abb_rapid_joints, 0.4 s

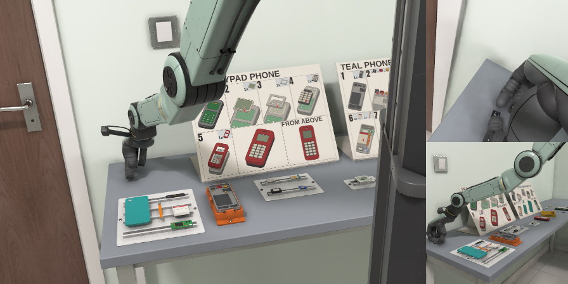R joints 46 34 37 -2 -32 22, 591 -483 800, 19 10 -98, 46 -89 0, 7, tips 23 38 128, 24 75 131, 8 52 90, -13 48 80. Torso joints 772. Base. Camera 8 562 1350, 27 -89 -37, -96 -26 -6
MoveAbsJ [45.8,33.7,37.0,-1.6,-32.2,22.2], vmax, fine, tool0;
g_MoveTo 6.5;
Set_thumb [22.5,37.8,128.5];
Set_index [23.6,74.6,130.7];
Set_middle [7.7,52.2,89.8];
Set_ring [-13.4,48.3,79.9];
Set_torso [771.6];
Set_base [0.0,0.0,0.0];

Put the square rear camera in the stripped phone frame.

g_MoveTo 0.4;
Set_thumb [22.5,42.9,128.5];
Set_index [24.4,66.1,130.8];
Set_middle [7.6,52.2,89.9];
Set_ring [-13.5,48.3,80.0];
Set_base [0.2,0.0,0.0];
